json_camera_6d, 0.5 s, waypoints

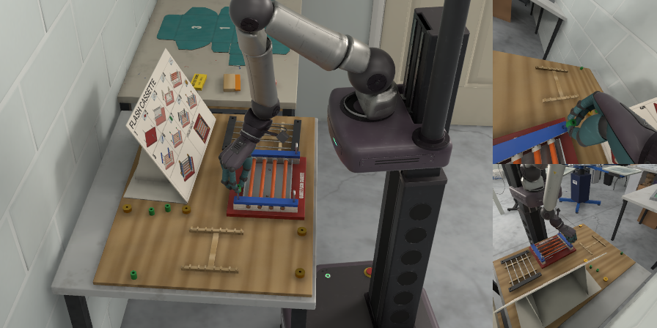R -22 59 1894, 2 80 60, -76 40 -51, 5, tips 14 38 124, 24 59 126, 6 57 125, -10 43 56, -22 41 51. Base. Camera 1345, -1 -78 -63
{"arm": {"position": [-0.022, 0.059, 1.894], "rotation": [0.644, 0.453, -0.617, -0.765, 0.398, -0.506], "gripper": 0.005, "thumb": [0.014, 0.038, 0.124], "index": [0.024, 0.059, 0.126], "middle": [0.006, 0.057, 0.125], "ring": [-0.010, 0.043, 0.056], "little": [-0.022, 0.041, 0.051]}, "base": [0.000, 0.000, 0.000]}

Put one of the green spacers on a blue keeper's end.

{"arm": {"position": [-0.022, 0.061, 1.896], "rotation": [0.644, 0.463, -0.609, -0.765, 0.401, -0.504], "gripper": 0.000, "thumb": [0.018, 0.056, 0.117], "index": [0.021, 0.045, 0.120], "middle": [0.006, 0.049, 0.121], "ring": [-0.011, 0.043, 0.055], "little": [-0.021, 0.040, 0.052]}, "base": [0.000, 0.000, 0.000]}
